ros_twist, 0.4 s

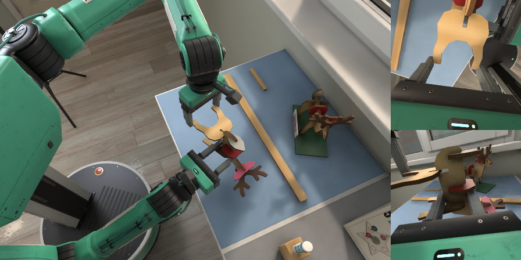R 581 197 127, 57 82 -1, 82 -57 0, 45. L 499 269 183, -1 -3 -100, -58 -82 3, 86. Base. Camera 612 -102 798, -17 45 -88, 96 26 -6

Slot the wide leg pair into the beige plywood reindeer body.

right_twist: {linear: {x: 0.000, y: 0.000, z: 0.000}, angular: {x: 0.00, y: 0.00, z: 0.00}}
right_gripper: {position: 0.035}
left_twist: {linear: {x: 0.020, y: -0.012, z: -0.001}, angular: {x: 0.00, y: 0.00, z: 0.00}}
left_gripper: {position: 0.076}
cmd_vel: {linear: {x: 0.000, y: 0.000}, angular: {z: 0.000}}
